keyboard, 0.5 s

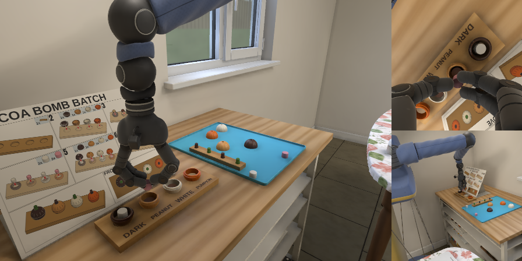R -120 335 501, 0 100 0, -100 0 7, 7, tips 0 -16 159, 15 10 159, -15 16 160. Base. Camera 415, -1 37 93, 100 1 0

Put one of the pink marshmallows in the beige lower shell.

> d2 f18 x1
